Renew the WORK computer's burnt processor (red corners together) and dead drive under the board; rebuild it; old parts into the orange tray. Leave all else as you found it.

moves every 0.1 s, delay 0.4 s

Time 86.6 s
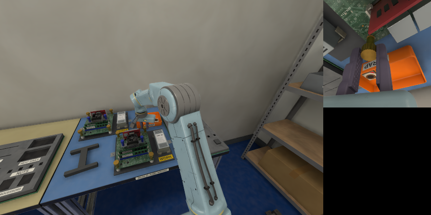C532 R468620380500600500400500503022e509538317

R504500498500446500500
R504500499500448500500
R505499499500449500500
R505500500500449500500
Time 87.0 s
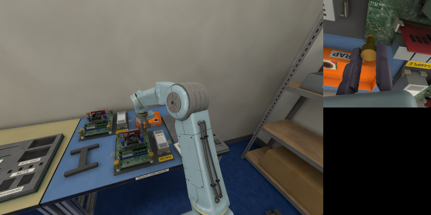C532 R469620378499600500431500428022e516538319

R505500502500448501500
R504500502500448501500
R504499503500449500500
R503500503500448500500
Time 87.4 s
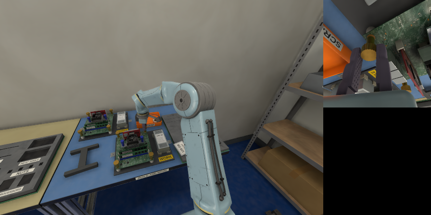C532 R471619378500600500505500400022e521538321

R502500504500449500500
R501499505500448500500
R501500505500454500500e511509512
R500500504500463500500
